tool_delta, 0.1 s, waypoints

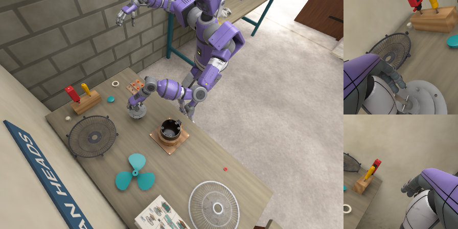R -266 698 1131, -27 92 -27, -65 -38 -65, 96, tips 15 -12 123, 21 106 124, 4 106 125, -13 107 122. L -161 909 583, 1 100 1, 92 -1 39, 44, tips 15 -17 124, 24 -77 125, 6 -77 125, -10 -40 66. Base. Camera 1040, 7 86 50, 100 -8 0

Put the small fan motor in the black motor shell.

R500500500500500501500t500500500i500500500r500500500 L500500532500500500501t500500500i500501500m500500500r500499500 B500500500
